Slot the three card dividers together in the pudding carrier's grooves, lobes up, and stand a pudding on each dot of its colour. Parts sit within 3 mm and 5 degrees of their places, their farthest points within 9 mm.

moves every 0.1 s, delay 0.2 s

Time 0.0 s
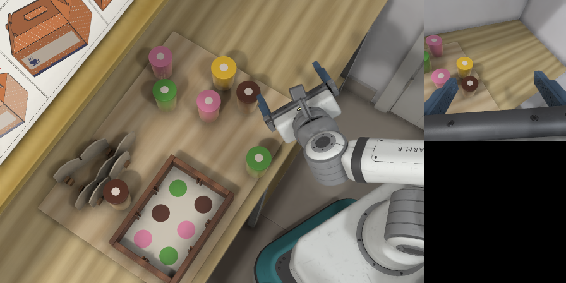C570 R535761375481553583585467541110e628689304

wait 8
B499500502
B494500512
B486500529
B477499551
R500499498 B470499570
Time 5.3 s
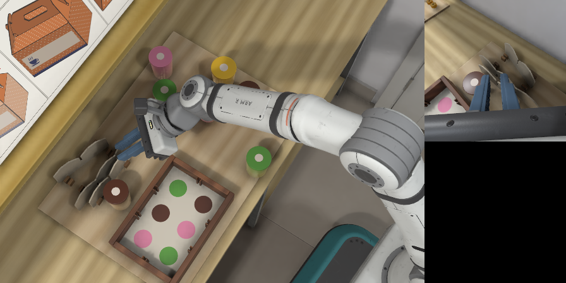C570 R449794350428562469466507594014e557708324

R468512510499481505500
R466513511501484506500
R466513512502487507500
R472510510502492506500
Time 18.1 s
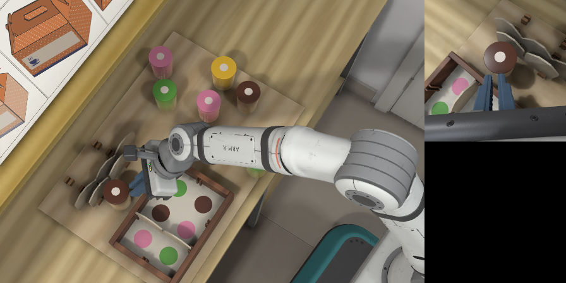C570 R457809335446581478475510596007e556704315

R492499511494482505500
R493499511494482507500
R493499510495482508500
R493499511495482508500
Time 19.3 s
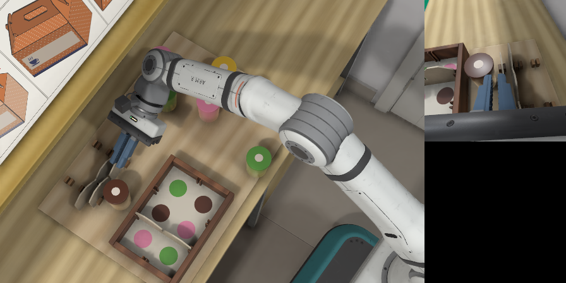C570 R448807349456557430417503555007e541733340

hold
R500500501500500501500
hold
hold
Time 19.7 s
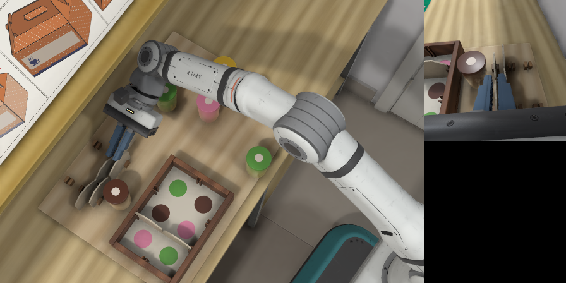C570 R447807351455555430416500554007e540736341

hold
hold
hold
hold
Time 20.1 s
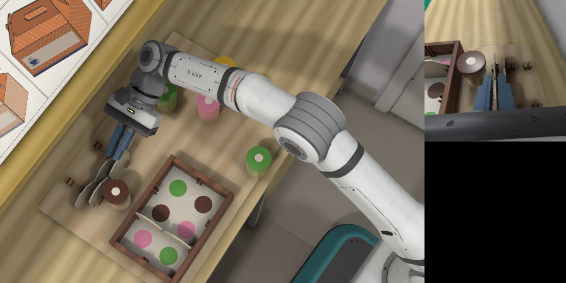C570 R447807352455555430416500554007e540736341

hold
hold
hold
hold
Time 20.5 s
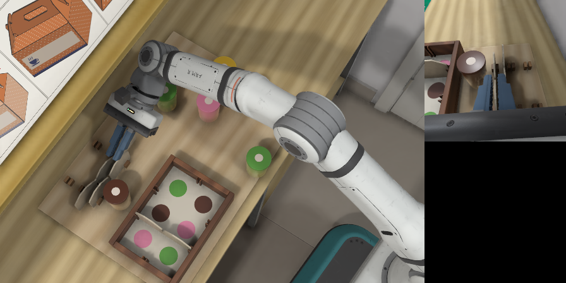C570 R447807352455555430416500554007e540736341

hold
hold
hold
R498503495
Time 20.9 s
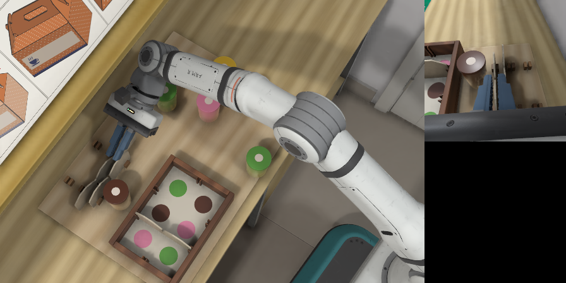C570 R447807352455555430416500554007e540736341

R496507491
R494512487500501499500
R494516488
R496518492
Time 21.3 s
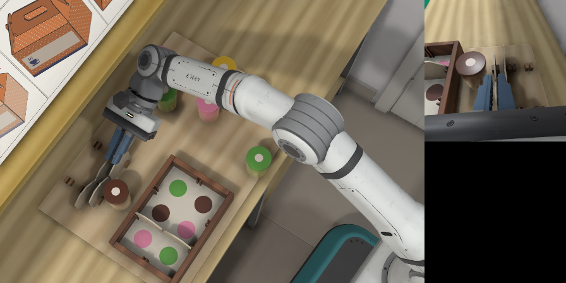C570 R445810349455555430416500554007e539736340

R498519497
R500517500501500500500
R500515500501500500493
R500509500
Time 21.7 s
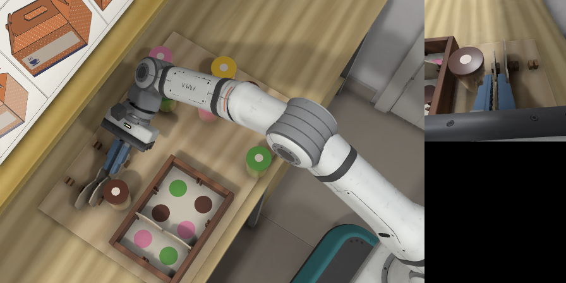C570 R444817347455556430416500554007e537739340

R500505501
hold
hold
hold
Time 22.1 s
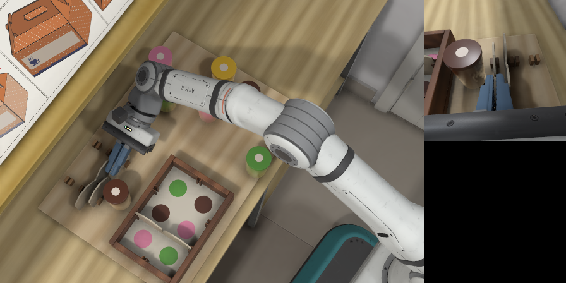C570 R444819347455556430416500554002e537740340

R501502500
hold
hold
R500498500
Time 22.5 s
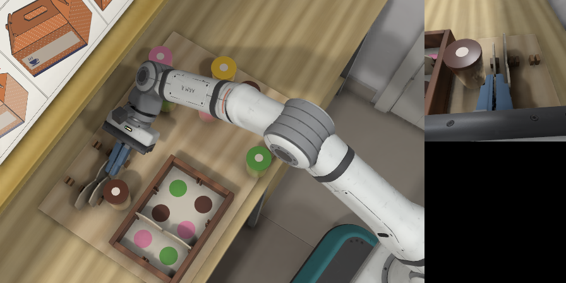C570 R444819347455556431416500554002e537740340

R500494500
R500488500
R501484500
R501478500
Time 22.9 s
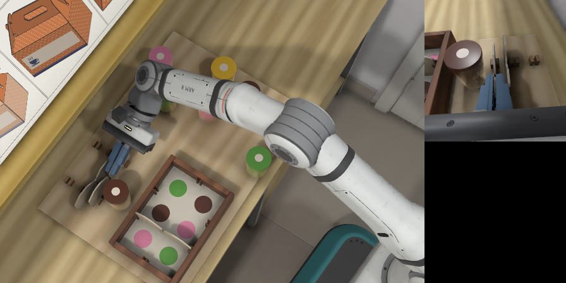C570 R444817347455556430416500554002e537739340

R500473500500501500500
R499467501502505499500
R499465501504509497500
R500468502506514495500
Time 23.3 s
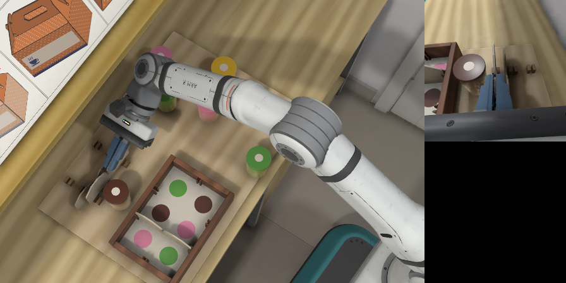C570 R444808347454557432417500556002e540733338

R501476502506516494500
R502482501505518494500
R503484500505518494500
R505484499505518494500
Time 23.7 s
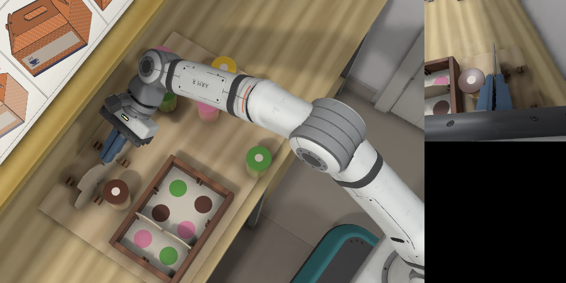C570 R444797348445565447431501573002e547720331

R508485498504519495500
R511488496503519495500
R514490495503519496500
R516493494503519496500
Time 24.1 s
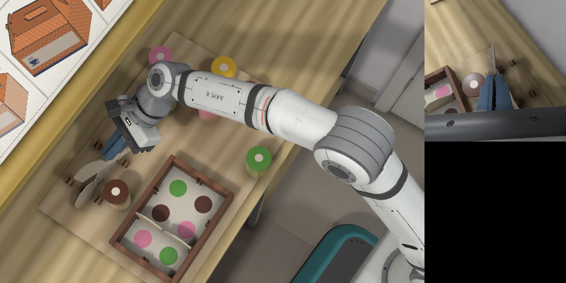C570 R447791347439572467452501588002e555708322

R517496492503519497500
R518499492503519497500
R518501491502520498500
R519503491502520499500
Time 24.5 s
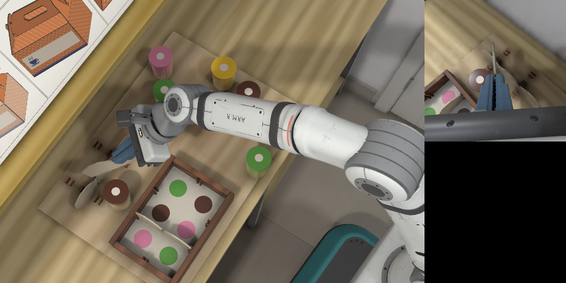C570 R453789344436576486477498597002e563700313

R520504491502520501500
R520505491503519502500
R520506491503519503500
R521507490502519504500
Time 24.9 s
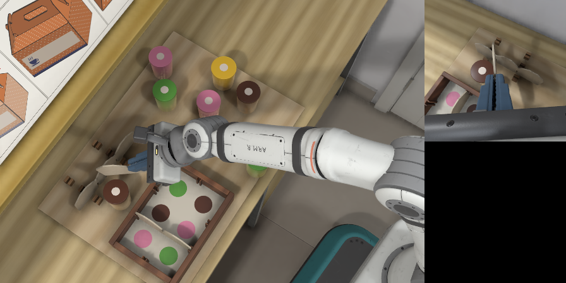C570 R461791341434575507505495600002e571694305

R522508490502519505500
R523509490502518507500
R523511489503517509500
R523512489502516511500
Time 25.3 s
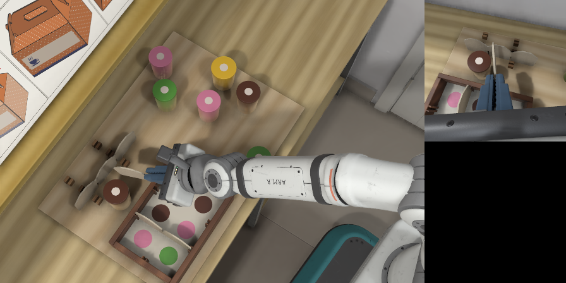C570 R470794336434570526531494595002e576691299

R523513488501515512500
R524515487501513511500
R525517486501510509500
R521515488
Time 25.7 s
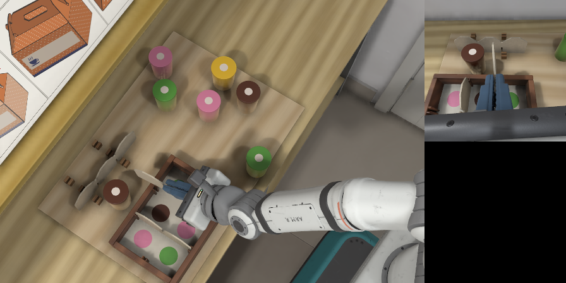C570 R479799331430558542550498586002e576691295

R514511492
R507506496
hold
hold
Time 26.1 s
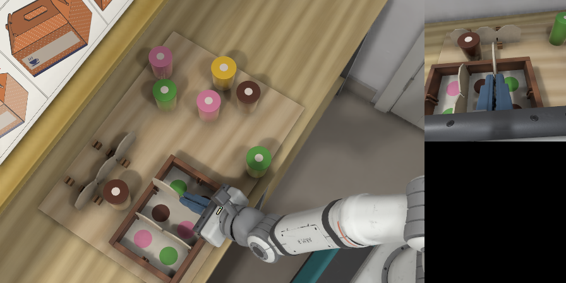C570 R485803328430555545554500584002e575691293

R500500500
hold
hold
hold
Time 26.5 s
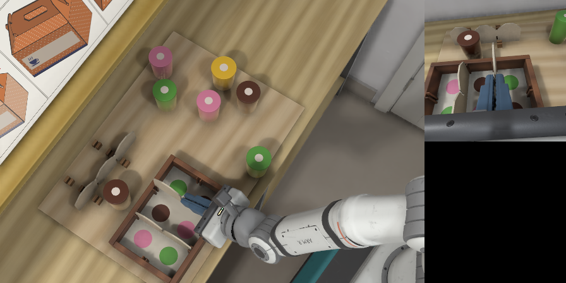C570 R485804327430555545554500584002e575691293

hold
hold
R499502500
R499503499
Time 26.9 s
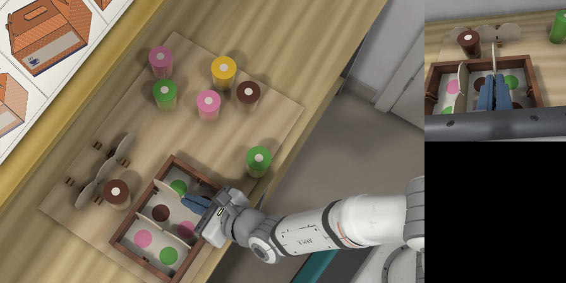C570 R485804327430555545554500584002e575691293

R498505499
R498506499500500499500
R498507499
R498508499
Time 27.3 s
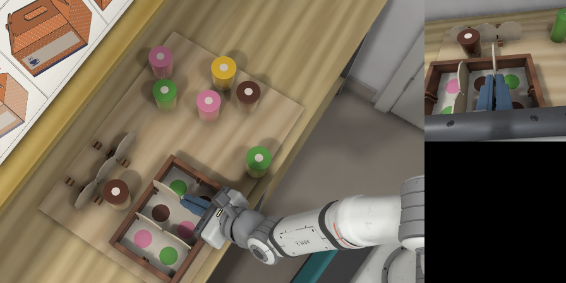C570 R485805327430556545554500584002e572692294

R499508500
R500508500
R501510500
R500513500499500500500
